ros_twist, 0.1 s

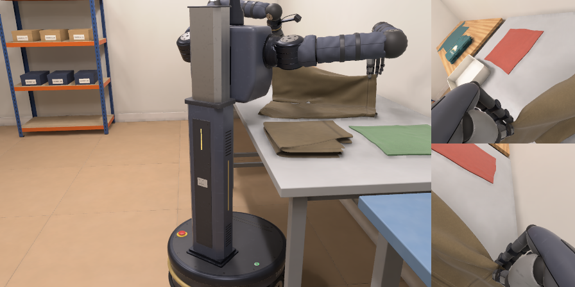R 567 -384 943, 0 0 -100, 95 32 0, 2, tips 15 36 125, 19 53 126, 4 53 126, -13 47 122, -28 49 109. L 441 1 1019, 0 0 -100, -95 -32 0, 0, tips 16 -38 125, 22 -51 126, 5 -49 126, -12 -47 121, -28 -49 109. Base. Camera -1230 -811 1230, 77 54 -33, 57 -82 -1

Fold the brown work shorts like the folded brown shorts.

right_twist: {linear: {x: -0.062, y: -0.012, z: 0.024}, angular: {x: 0.05, y: 0.01, z: 0.03}}
right_gripper: {position: 0.000}
right_thumb: {thumb_x: 0.000, thumb_y: 0.000, thumb_z: 0.000}
right_index: {index_x: 0.000, index_y: 0.000, index_z: 0.000}
right_middle: {middle_x: 0.000, middle_y: 0.000, middle_z: 0.000}
right_ring: {ring_x: 0.000, ring_y: 0.000, ring_z: 0.000}
right_little: {little_x: 0.000, little_y: 0.000, little_z: 0.000}
left_twist: {linear: {x: -0.094, y: -0.037, z: 0.038}, angular: {x: 0.00, y: 0.00, z: 0.00}}
left_gripper: {position: 0.000}
left_thumb: {thumb_x: 0.000, thumb_y: 0.000, thumb_z: 0.000}
left_index: {index_x: 0.000, index_y: 0.000, index_z: 0.000}
left_middle: {middle_x: 0.000, middle_y: 0.000, middle_z: 0.000}
left_ring: {ring_x: 0.000, ring_y: 0.000, ring_z: 0.000}
left_little: {little_x: 0.000, little_y: 0.000, little_z: 0.000}
cmd_vel: {linear: {x: 0.000, y: 0.000}, angular: {z: 0.00}}
